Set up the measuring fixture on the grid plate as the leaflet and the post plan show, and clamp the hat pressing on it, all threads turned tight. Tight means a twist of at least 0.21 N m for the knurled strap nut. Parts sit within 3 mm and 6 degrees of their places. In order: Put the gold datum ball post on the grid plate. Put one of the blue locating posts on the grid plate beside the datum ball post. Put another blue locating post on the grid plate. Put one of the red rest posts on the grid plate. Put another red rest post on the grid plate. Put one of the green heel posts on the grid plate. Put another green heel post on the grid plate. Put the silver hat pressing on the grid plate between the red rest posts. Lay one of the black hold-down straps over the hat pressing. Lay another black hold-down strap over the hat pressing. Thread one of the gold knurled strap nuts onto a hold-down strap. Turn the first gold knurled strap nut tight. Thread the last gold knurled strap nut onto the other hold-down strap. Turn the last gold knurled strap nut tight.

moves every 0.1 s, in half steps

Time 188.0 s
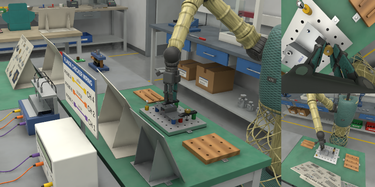C521 R540664660500600499567501574025e587536747

R504504502504612498500
R504504502504612498500e552464427
R504504502504592498500
R504504502504550498500
hold
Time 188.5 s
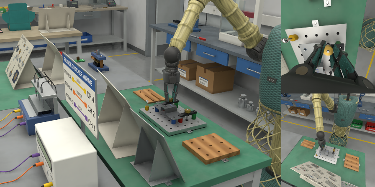C521 R540664660500600499599501511025e597528733

hold
R500500500500500500500
hold
hold
hold
R500500500500500500511
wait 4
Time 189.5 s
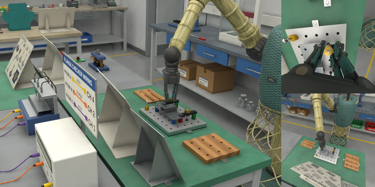C521 R540664660500600499599501511025e597528733

hold
hold
R504500500502466500500
R504502500502418500500
R502502502500390500500
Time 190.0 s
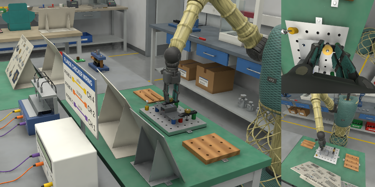C521 R540664660500600500592500540036e593531737

R500502502498384500500e452540566
R500500500498384500500
R502498498498382500500
R500500500498382500500e460546553
R500500500498386500500
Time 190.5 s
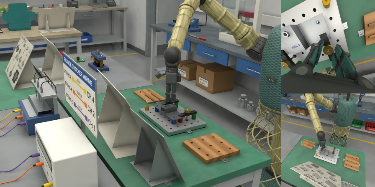C521 R540665660500600500505500600036e581543754

R502498498498388500500
R502500500498390500500
R500500500498390500500
R500500500500392500500e477540527
R500500498500392502500
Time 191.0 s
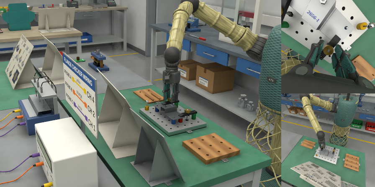C521 R540665660500600500416500554036e573555764

R500500498498392500500
R502500500498394500500
R500500502498392500500
R500500500498394500500
R500500498500396500500e487526512
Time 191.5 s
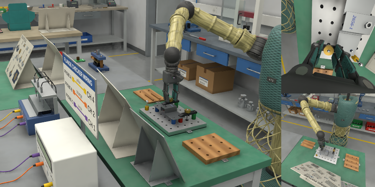C521 R540665660500600500410500457036e568566771

R502500498500396502500
R502500500498398502500
R500500500498400500500
R500500500500398500500
R500502500500398500500
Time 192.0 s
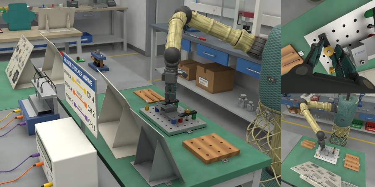C521 R540665660500600500486500401036e565573774

R500500500500398502500
R500500500498396502500
R502500500500398500464
R502500500500428500500
hold
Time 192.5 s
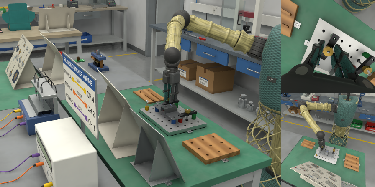C521 R540665660500600500568500426027e563579776

R502498500500496500500
R502498502500500500500
hold
hold
R502498502500544500500
R502498502502586500500
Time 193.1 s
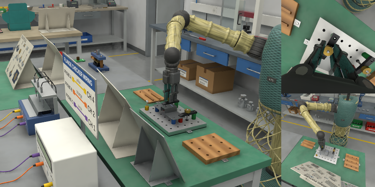C521 R540665660500600500560500420025e563579775

R502498502502602498500
R502498502502604498500
R502498502502606498500
R502498502502604498500
R502498502502606498500
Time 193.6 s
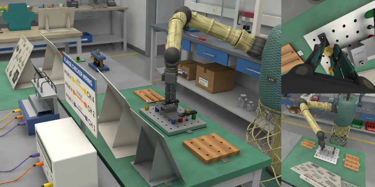C521 R540665660500600499469500405025e565572773

R502498502502606500500
R502498502502608500500
R502500502502610498500
R502500502502610498500
R502500502502610498500
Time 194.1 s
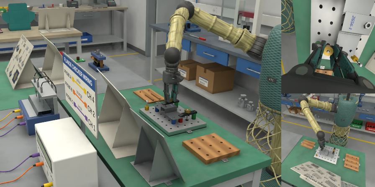C521 R540665660499600499403499476025e568564770

R502500502504610498500e519460474
R504500502504610498500
R504500502502608498500
R504500502502610498500
R504500502502610498500e526456467
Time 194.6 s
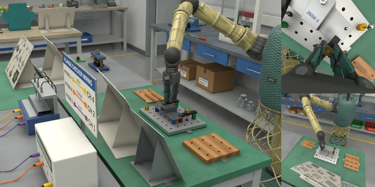C521 R540665660499600500428500569025e573554763

R504500502502610498500
R504500502502608498500
R504502502502610498500e531456458
R504502502502598498500
R504502502502582498500
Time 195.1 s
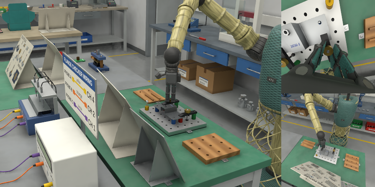C521 R540665660499600499517501599025e581542754

R504502502502572498500
R504502502502570498500e526472463
R504502502502570498500
R504502502502572498500
R504502502502554498500
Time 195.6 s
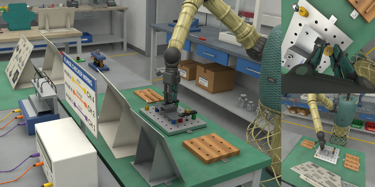C521 R540665660500600499571501571026e587536745

hold
hold
R500500500500500500500
hold
hold
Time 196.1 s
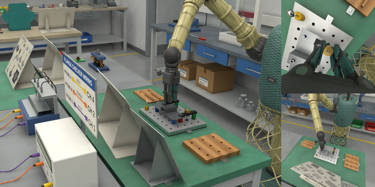C521 R540665660500600500576500565026e588535744

hold
hold
R500500500500502500514
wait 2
R502498500
R502492500500504500500
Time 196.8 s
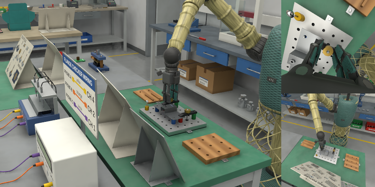C521 R540665660500600500576500565040e588535744

R504480500502508500500
R506458501502502502500
R511430505503492508500
R517422510504480516500
R528432513507466525500
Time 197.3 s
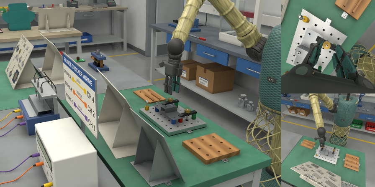C521 R542651661494600501573504568040e596526747

R532450512508460531540
R534460514506458534540
R534468516504458534540
R534474516500458534540
R534478514496458533534e596444490
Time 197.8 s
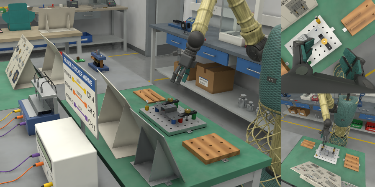C521 R551641665463593497538518591094e617510747

R534480514494458533500e608444479
R531482510493464527500e605454465
R523488507494476519500e586470461
R513494507495484513500e566482464
R511496507495486511500e554486467
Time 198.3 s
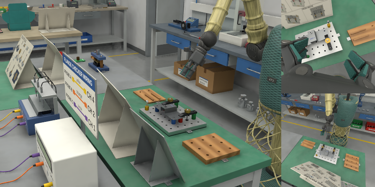C521 R558637668446582479505528596112e642499739

R513494507497486510500e528490495
R515494506497486510500e494496535
R513494505493484511500e455506582
R513492505491482511500e431516613
R513490507491482511500e426524618
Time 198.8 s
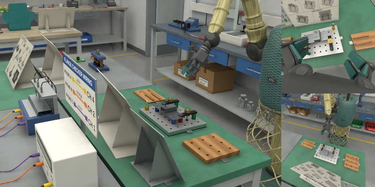C521 R561635669442575467487532594112e638499752

R515490504493482513500e430528607
R514492502493484511500e439532594
R510494501493486509500e447534581
R506496501e468524550
Re488510520
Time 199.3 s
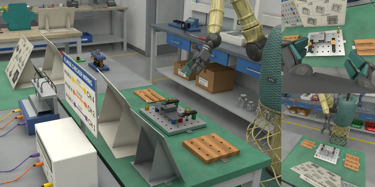C521 R564633670441568456473535590112e624507774

hold
hold
hold
hold
R500500500
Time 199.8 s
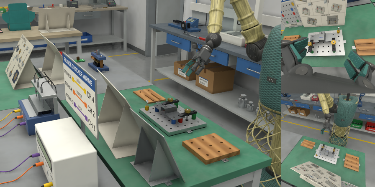C521 R564633670441568456473535590112e624507775

R500502500
hold
hold
hold
hold
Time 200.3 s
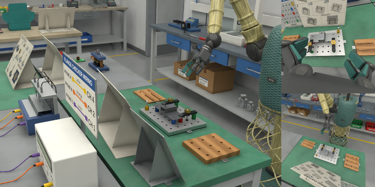C521 R564633670441568456473535590112e624507775

hold
hold
hold
hold
hold
